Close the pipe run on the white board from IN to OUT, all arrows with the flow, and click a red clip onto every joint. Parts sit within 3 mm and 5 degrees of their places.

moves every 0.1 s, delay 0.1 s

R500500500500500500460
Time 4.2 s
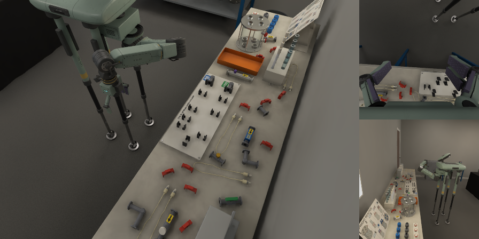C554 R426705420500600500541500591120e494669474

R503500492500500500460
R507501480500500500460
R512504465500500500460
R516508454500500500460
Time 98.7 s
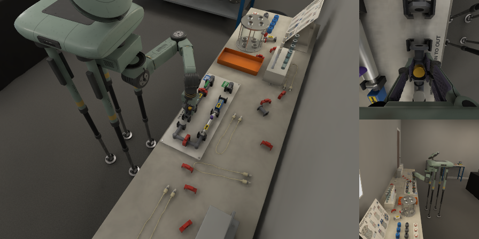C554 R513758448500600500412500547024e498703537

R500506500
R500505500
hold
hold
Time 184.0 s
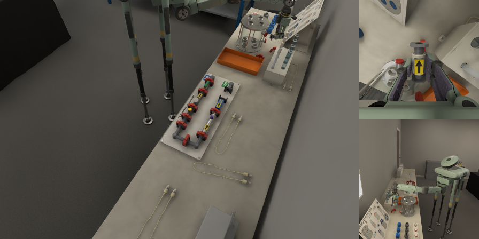C554 R667736598502600501515501401029e587684641

R459498461499488500500
R455500463500487500500
R454501464500487500500
R454502464500488500500
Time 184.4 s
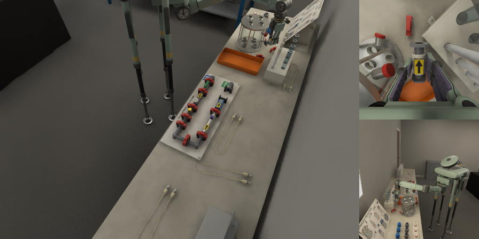C554 R651735581503600501532500405029e586680644

R456504462499488500500
R459505460500488500500
R462508457500488500500
R464510454500487500500
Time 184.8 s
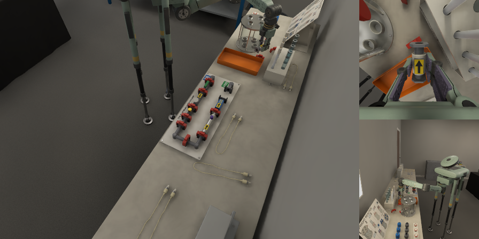C554 R633737566504600502548500412029e585676642

R467510454500487500500
R468508454500488500500
R466506452500488500500
R465504452500488500500
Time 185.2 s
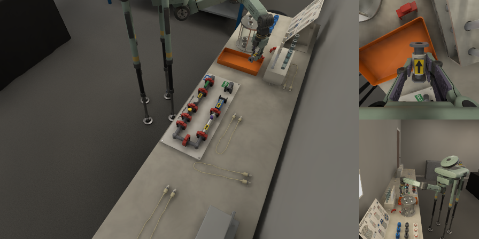C554 R619740547504600503563500422029e585675630

R465502455500488499500
R463501454500487499500
R464500455500487499500
R464499456500488500500
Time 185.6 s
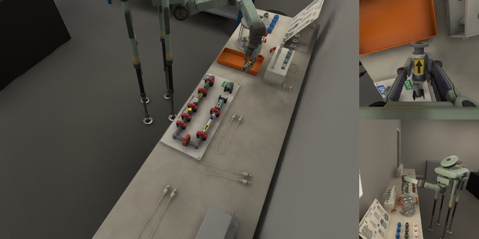C554 R605742528504600504576500435029e584675613

R463498456500488500500
R462499455500489500500
R463500456500492499500
R463501456500495500500
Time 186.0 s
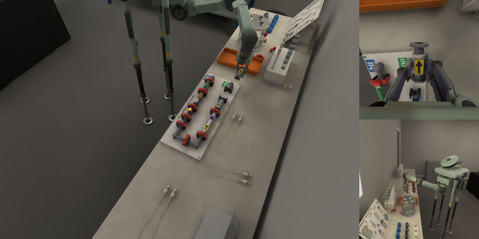C554 R590741509503600506586500449029e578675596

R463503456
R463507456
R471513466
R481517477
